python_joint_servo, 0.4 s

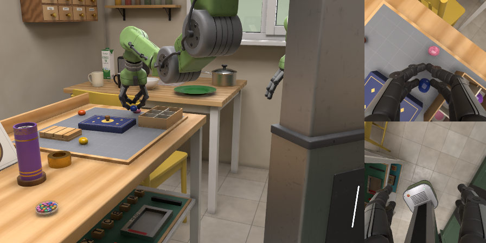R joints 16 -37 62 94 110 162 -153, 367 -272 105, 4 2 -100, -40 -91 -3, 126, tips 18 -74 147, 18 74 147, -18 74 147, -18 -74 147. L joints 6 2 47 57 152 103 -135, 626 235 66, 34 -4 -94, -13 -99 0, 0, tips 18 7 146, 18 -5 147, -18 -19 147, -18 17 147. Torso joints 763. Base. Camera -620 578 377, 88 -38 -29, -40 -92 0
right.servo_j([0.278, -0.649, 1.088, 1.646, 1.914, 2.820, -2.676])
right.gripper.move(0.126)
right.move_thumb(0.018, -0.074, 0.147)
right.move_index(0.018, 0.074, 0.147)
right.move_middle(-0.018, 0.074, 0.147)
right.move_ring(-0.018, -0.074, 0.147)
left.servo_j([0.105, 0.034, 0.814, 0.990, 2.660, 1.801, -2.356])
left.gripper.move(0.000)
left.move_thumb(0.018, 0.007, 0.146)
left.move_index(0.018, -0.005, 0.147)
left.move_middle(-0.018, -0.019, 0.147)
left.move_ring(-0.018, 0.017, 0.147)
torso.move(0.763)
base.move(0.000, 0.000, 0.000)

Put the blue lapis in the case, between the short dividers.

right.servo_j([0.276, -0.647, 1.087, 1.644, 1.914, 2.820, -2.675])
left.servo_j([-0.030, -0.190, 0.934, 1.188, 2.508, 1.925, -2.149])
left.move_thumb(0.018, 0.003, 0.145)
left.move_index(0.018, 0.000, 0.145)
left.move_middle(-0.018, -0.012, 0.145)
left.move_ring(-0.018, 0.011, 0.145)
